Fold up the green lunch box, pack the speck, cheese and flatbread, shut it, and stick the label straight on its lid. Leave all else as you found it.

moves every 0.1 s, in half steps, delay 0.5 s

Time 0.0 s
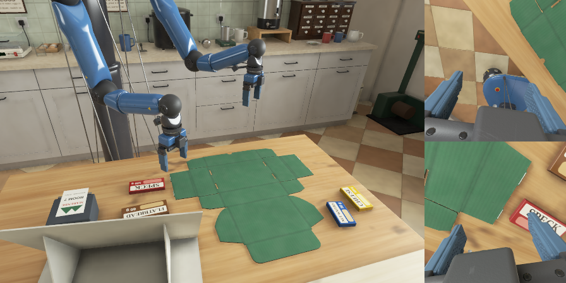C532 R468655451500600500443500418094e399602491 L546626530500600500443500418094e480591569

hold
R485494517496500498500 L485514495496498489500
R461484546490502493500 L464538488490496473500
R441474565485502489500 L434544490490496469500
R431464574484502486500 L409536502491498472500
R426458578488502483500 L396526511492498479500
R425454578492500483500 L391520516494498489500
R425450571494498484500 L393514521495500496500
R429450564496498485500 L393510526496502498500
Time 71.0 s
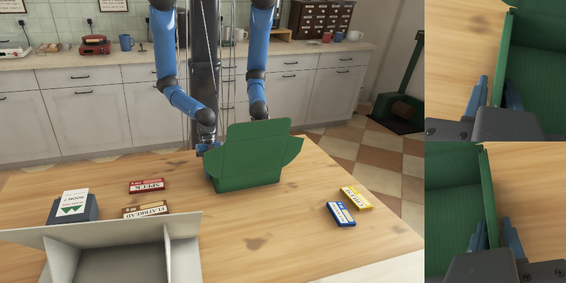C532 R503671451512584447405495469022e450613546 L562670469522582447404507471025e556613578

R498506490
R501504489 L504514495498498499500
hold
hold
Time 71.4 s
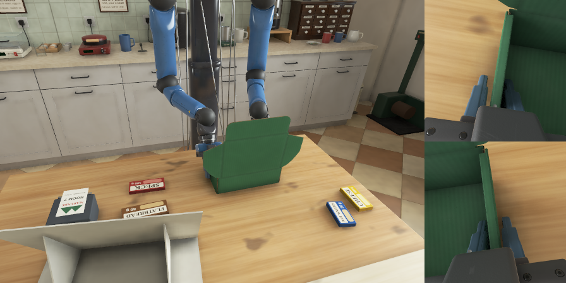C532 R503671451512584447405494469022e450613546 L562670469522582447404507471025e556613578

hold
R503506495497502501520 L502510496498498499518
R503496497 L500498496
R501460503 L498462504
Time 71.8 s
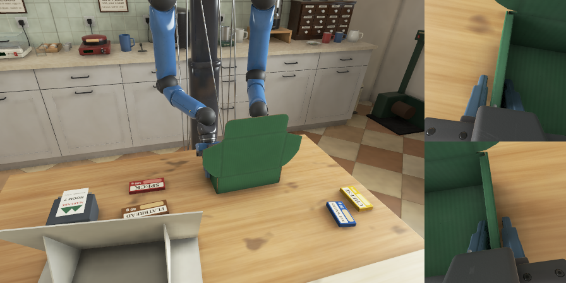C532 R503670451512583445405493470022e450613547 L562670469522582447404507471025e556613578

R494422508499504497500 L501420512
R486418507504514491500 L517400525503502503500
R478434496511524485500 L538402537505504509500
R468456483519536482500 L561416544507506510500
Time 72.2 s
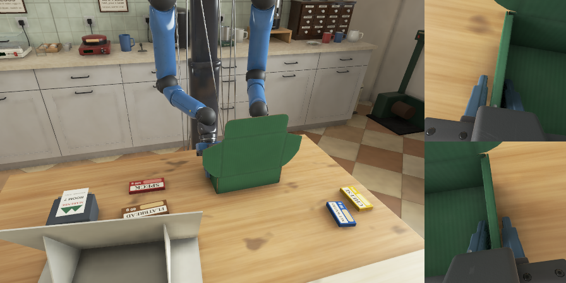C532 R503670451511583445405493470024e449613547 L562670468521582447404506471025e556613578

R460476473525546479500 L580428550508508506500
R449486468525550479500 L586436557506508501500
R439494470526552481534 L586438562505506498500
R430498474527552484500 L582438566503506493500
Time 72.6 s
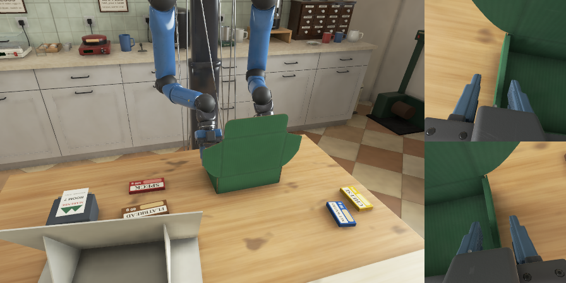C532 R500653451511584447402500479042e449613548 L566650473518584448404504472043e555612583

R425500476527552488500 L575440567501508489500
R420504478527552488500 L563450560501506489500
R416506481527552488500 L548462544502504492500
R415506485527554490500 L529480524501502494500
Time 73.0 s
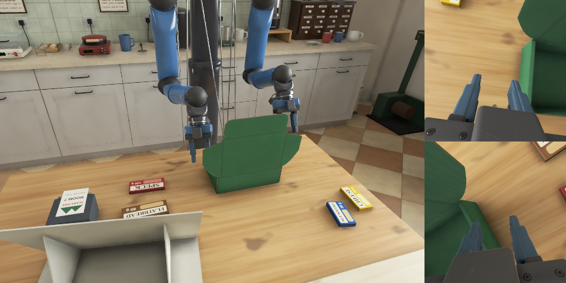C532 R489650445508591460403517518042e453613540 L584634485514586451403503478043e551612585

R415508487527552490500
R416510492527552488500
R418510495526552486500
R423512500527550484500
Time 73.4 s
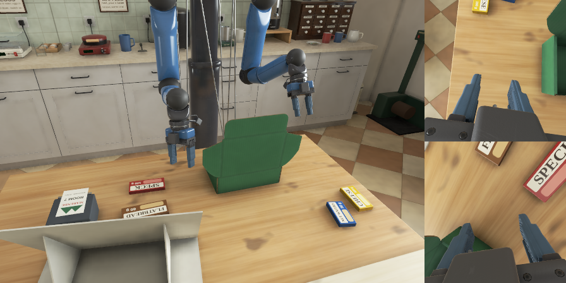C532 R471650441506597477421518558076e454612530 L598623498517585450402510483043e548612584

R433518502525546483500
R460534501517530488500
R484546501507514494500
R497532503
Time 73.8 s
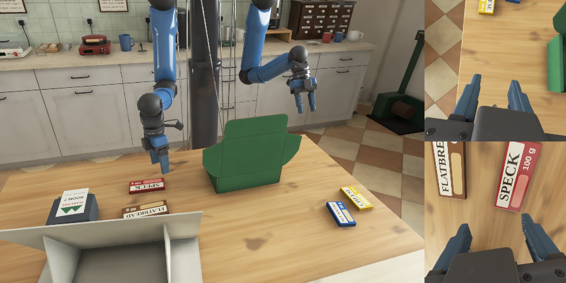C532 R453652439510599495453509588076e450610520 L599622499519585450402511483043e547612584

hold
hold
R500500500
hold
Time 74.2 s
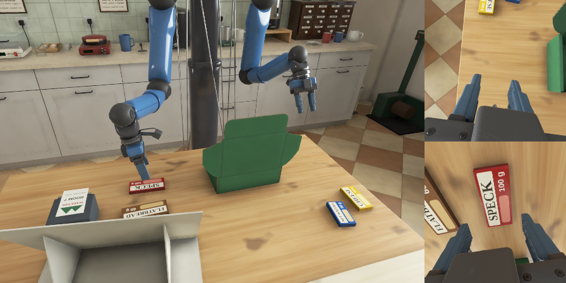C532 R443658440520598505475500597076e446608515 L599622499519585450402511483043e547612584

hold
R499500502 L499498502
R498498504 L499496506
R498498504
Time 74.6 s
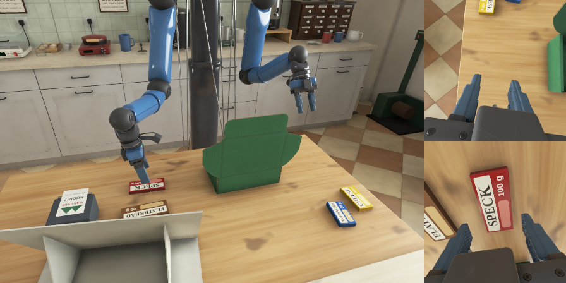C532 R443660440520598505476500597076e446608515 L599622499519585450402511483043e547612584

hold
R499500502
hold
R500504500502500501496
